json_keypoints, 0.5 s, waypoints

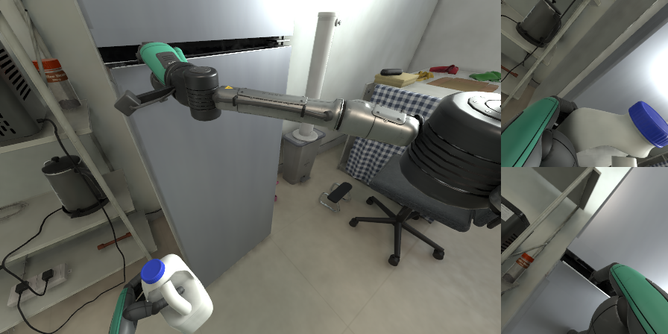R 665 222 493, 66 52 -55, 42 36 83, 53, tips 14 9 124, 21 70 124, 4 85 125, -13 82 122, -29 78 110. L 401 192 126, 70 -69 -18, -68 -72 13, 61, tips 5 -5 123, 21 -80 125, 4 -82 126, -12 -86 121, -27 -88 109. Base. Head 0 24. Camera 198 0 609, 79 0 -61, 0 -100 0
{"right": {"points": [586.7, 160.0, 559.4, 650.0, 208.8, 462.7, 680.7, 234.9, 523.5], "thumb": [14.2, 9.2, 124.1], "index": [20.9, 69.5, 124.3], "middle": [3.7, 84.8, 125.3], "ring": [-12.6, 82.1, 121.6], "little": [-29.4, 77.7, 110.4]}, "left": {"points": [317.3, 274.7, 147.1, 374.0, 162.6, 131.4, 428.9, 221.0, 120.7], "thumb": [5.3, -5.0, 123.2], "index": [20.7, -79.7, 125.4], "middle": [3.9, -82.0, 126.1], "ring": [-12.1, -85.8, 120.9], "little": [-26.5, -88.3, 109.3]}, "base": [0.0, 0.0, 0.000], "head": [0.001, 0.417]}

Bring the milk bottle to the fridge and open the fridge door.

{"right": {"points": [563.8, 119.0, 553.0, 622.7, 175.9, 458.1, 650.1, 203.4, 519.2], "thumb": [15.4, 13.0, 125.0], "index": [20.9, 80.9, 125.5], "middle": [4.0, 82.5, 125.5], "ring": [-12.6, 82.5, 121.6], "little": [-28.3, 72.9, 110.1]}, "left": {"points": [317.9, 275.1, 148.5, 379.7, 168.4, 132.2, 424.2, 215.8, 122.8], "thumb": [19.5, -50.0, 115.2], "index": [20.5, -55.3, 120.2], "middle": [4.9, -64.9, 121.4], "ring": [-13.1, -81.8, 120.9], "little": [-27.3, -87.0, 109.8]}, "base": [0.4, 0.3, 0.000]}
